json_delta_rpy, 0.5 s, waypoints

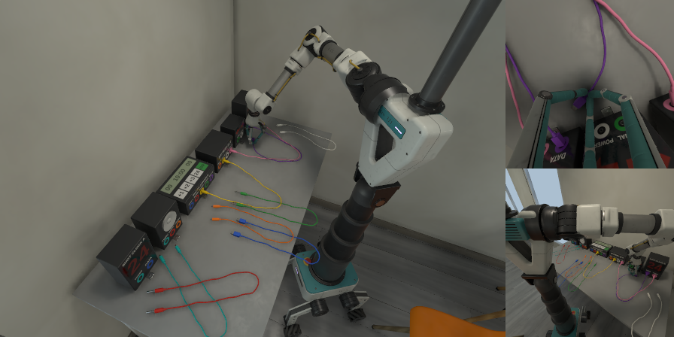R 288 -626 12, 0 -5 -100, 100 -3 0, 2, tips 0 -11 199, 1 2 199, -7 5 198. Base. Camera 576 498 1029, -18 -66 -73, -98 22 4

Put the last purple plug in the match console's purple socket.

{"arm": {"position": {"x": 1.3, "y": 5.4, "z": 37.7}, "rotation": {"roll": 0.0, "pitch": 0.0, "yaw": 0.5}, "grip": 0.15, "thumb": {"thumb_x": 0.0, "thumb_y": 22.6, "thumb_z": -9.1}, "index": {"index_x": -27.0, "index_y": -17.0, "index_z": -16.0}, "middle": {"middle_x": 22.2, "middle_y": -13.2, "middle_z": -11.6}}, "base": {"forward": 0.1, "left": 0.1, "turn_left": 0.0}}
